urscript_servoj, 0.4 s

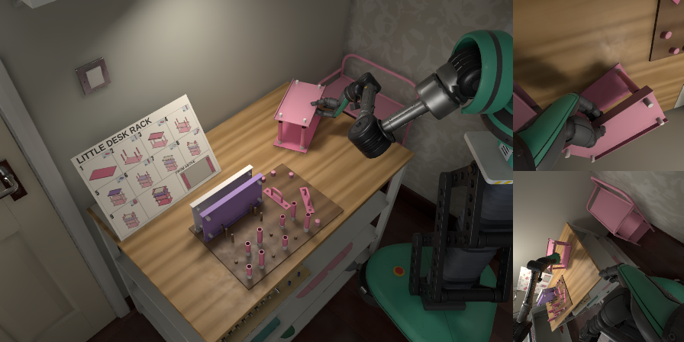R joints 8 55 -32 118 -81 56 -120, 306 -51 255, -49 86 -13, 64 26 -72, 96, tips 15 -12 123, 21 106 124, 4 106 125, -13 107 122, -28 104 102. L joints -3 44 -13 99 -3 -80 -89, 401 522 138, 37 92 -15, 3 15 99, 0, tips 15 -40 123, 24 -54 125, 7 -53 125, -10 -43 55, -22 -42 50. Torso joints 381. Base. Camera -848 728 1152, 68 0 -74, 0 -100 -1
servoj([0.1453, 0.9520, -0.5564, 2.0638, -1.4120, 0.9849, -2.0859]) # right
rq_move(0) # right
set_thumb([0.015, -0.012, 0.123]) # right
set_index([0.021, 0.106, 0.124]) # right
set_middle([0.004, 0.106, 0.125]) # right
set_ring([-0.013, 0.107, 0.122]) # right
set_little([-0.028, 0.104, 0.102]) # right
servoj([-0.0498, 0.7712, -0.2266, 1.7229, -0.0533, -1.3956, -1.5513]) # left
rq_move(255) # left
set_thumb([0.015, -0.040, 0.123]) # left
set_index([0.024, -0.054, 0.125]) # left
set_middle([0.007, -0.053, 0.125]) # left
set_ring([-0.010, -0.043, 0.055]) # left
set_little([-0.022, -0.042, 0.050]) # left
set_torso([0.381])
set_base([0.000, 0.000, 0.0000])

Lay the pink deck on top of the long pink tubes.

servoj([0.1443, 0.9529, -0.5559, 2.0646, -1.4115, 0.9843, -2.0864]) # right
servoj([-0.0396, 0.7492, -0.2530, 1.6723, -0.0796, -1.3583, -1.5317]) # left
rq_move(254) # left
set_thumb([0.019, -0.070, 0.107]) # left
set_index([0.021, -0.042, 0.120]) # left
set_middle([0.004, -0.034, 0.113]) # left
set_little([-0.021, -0.041, 0.051]) # left
